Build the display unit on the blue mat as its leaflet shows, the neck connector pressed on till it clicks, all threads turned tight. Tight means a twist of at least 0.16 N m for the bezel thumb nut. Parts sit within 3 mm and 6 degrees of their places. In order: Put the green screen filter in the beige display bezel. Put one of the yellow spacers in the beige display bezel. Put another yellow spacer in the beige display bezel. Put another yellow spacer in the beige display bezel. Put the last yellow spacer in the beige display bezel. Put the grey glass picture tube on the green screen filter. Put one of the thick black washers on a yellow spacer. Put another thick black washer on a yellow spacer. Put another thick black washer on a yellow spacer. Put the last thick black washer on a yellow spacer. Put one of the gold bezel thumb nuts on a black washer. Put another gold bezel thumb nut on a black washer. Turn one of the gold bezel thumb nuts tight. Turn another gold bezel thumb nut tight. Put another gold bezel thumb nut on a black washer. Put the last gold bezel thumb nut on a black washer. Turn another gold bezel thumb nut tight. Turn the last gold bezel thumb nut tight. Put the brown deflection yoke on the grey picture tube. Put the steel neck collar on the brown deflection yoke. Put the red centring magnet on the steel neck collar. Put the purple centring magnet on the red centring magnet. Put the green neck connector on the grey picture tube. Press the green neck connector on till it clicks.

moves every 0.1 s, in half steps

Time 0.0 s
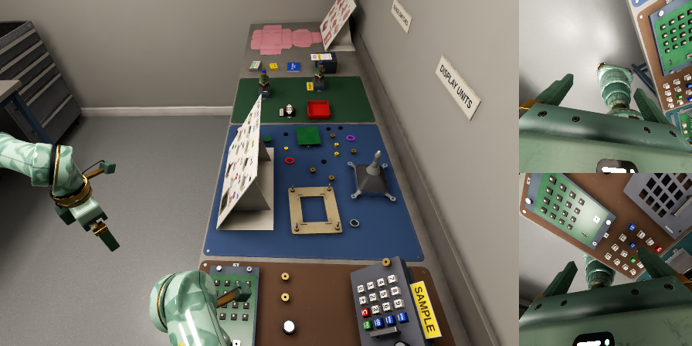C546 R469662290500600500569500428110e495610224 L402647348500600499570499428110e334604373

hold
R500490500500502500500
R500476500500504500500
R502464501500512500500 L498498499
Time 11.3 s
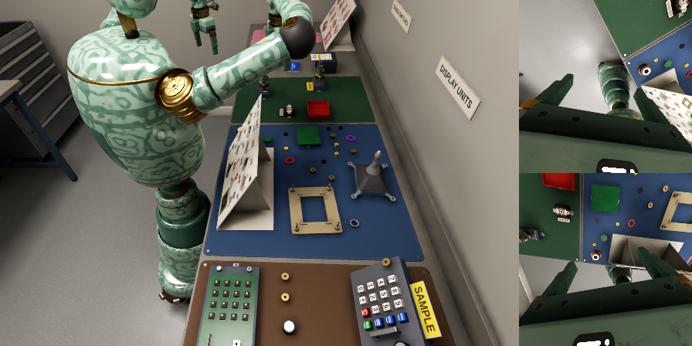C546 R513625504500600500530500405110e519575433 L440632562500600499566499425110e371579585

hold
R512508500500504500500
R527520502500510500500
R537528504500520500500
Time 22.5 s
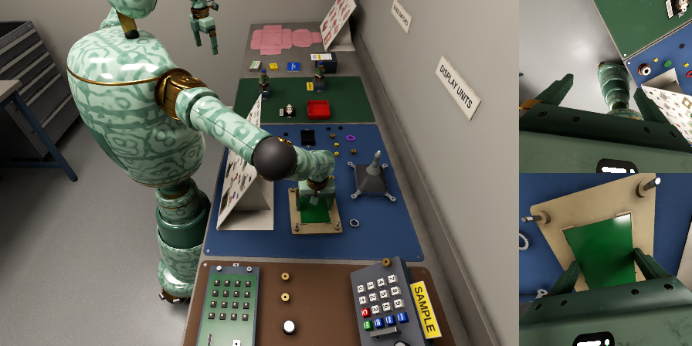C546 R536711408500600500400500501095e503610365 L440632562501600499566499425110e371579585

hold
R500500500
hold
hold
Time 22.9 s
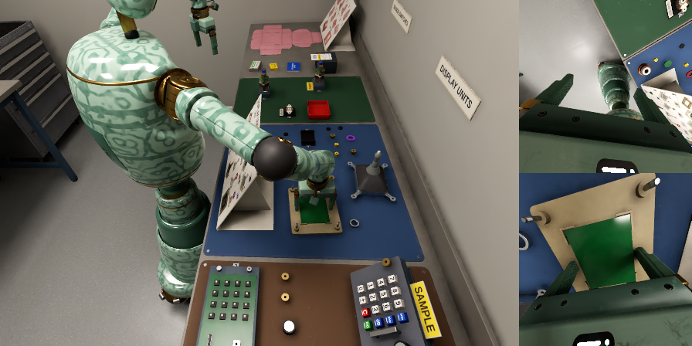C546 R536711408500600500400500501105e503610365 L440632561501600500566499425110e371579585

R499490502
R501470503500498500500
R508452517500490500495
R521446543500478500500
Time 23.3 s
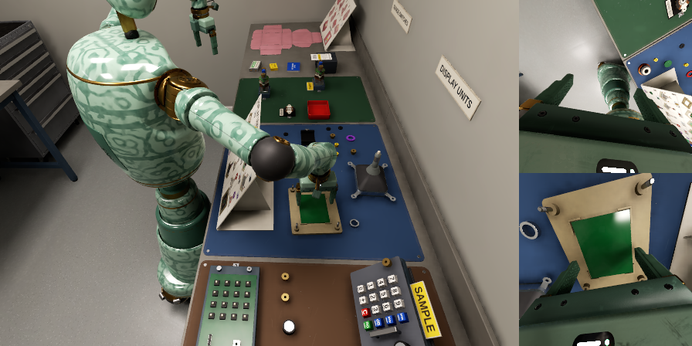C546 R538704411500600500400500495100e502608364 L440632561501600500566499425110e371579585

R531454565500468500483
R536470580500464500500
R540482588500464500484
R542490589500464500500e552514572
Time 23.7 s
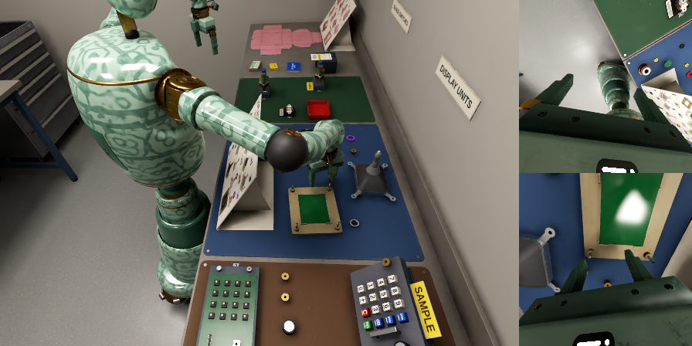C546 R546698429499600500405499469067e510611373 L440632561500600500566499425110e371579585

R542494589500464500483
R540494588498464499500
R539498589500464500483
R541498590501462498500
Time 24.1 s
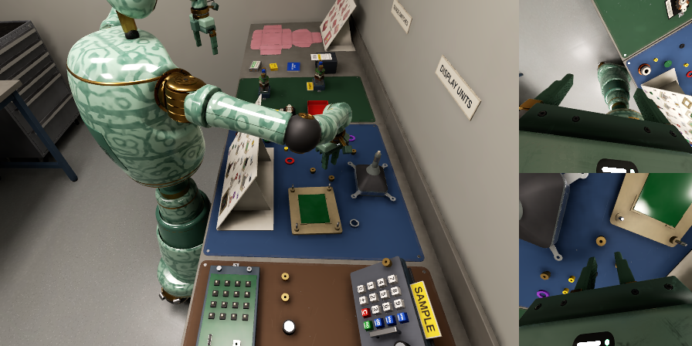C546 R556698448499600499417499444033e520614391 L440632562501600500566499425110e371579585

R540498588501464498495
R542500589501464498500
R540510588501464498500
R537520581500464500500
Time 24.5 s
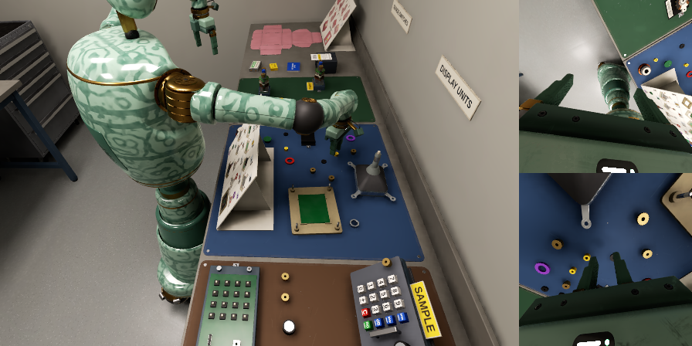C546 R565699468499600499436499423028e525617412 L440632562501600500566499425110e371579585

R531530568500470500500
R524538550501478498500
R514538527501486498500
R505528510
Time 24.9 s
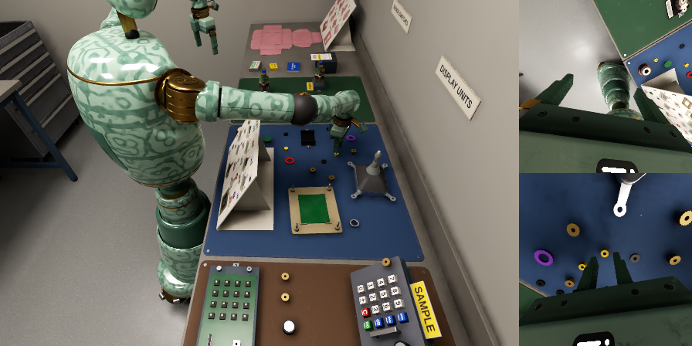C546 R569707477499600499449499414028e523623430 L440632562500600500566499425110e371579585

R502518501
R501508498501500498500
hold
hold
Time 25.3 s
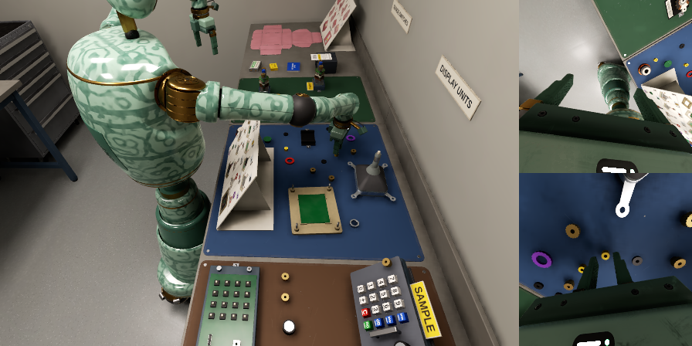C546 R570708477499600499449499414028e523625431 L440632562501600500566499425110e371579585

R498498499
hold
hold
hold
R500514500
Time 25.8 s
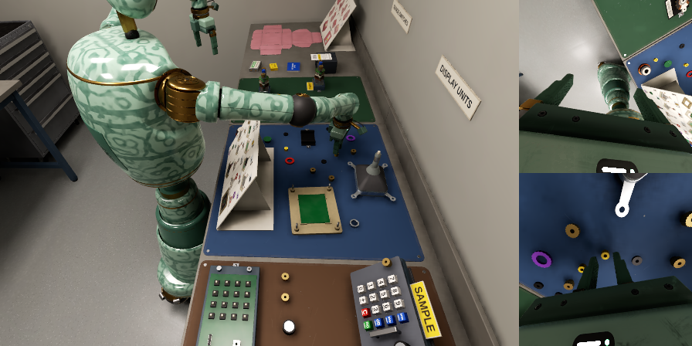C546 R570708477500600499449499414028e523625431 L440632562500600499566499425110e371579585

R500530500
R498528499
R500516500
R498508499
